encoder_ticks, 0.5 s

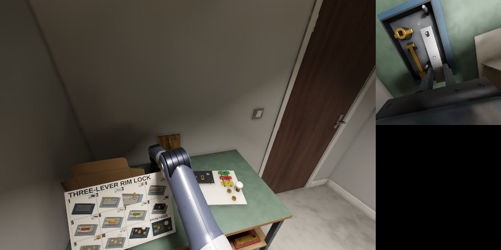R joints -9 70 43 0 67 -77, 682 103 53, 1 0 -100, -100 7 -1, 26. Torso joints 582. Base. Camera 26 125 776, 84 -27 -47, -31 -95 0
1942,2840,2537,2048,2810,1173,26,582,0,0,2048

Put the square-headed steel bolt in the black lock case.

1941,2842,2534,2045,2818,1169,15,581,0,0,2048
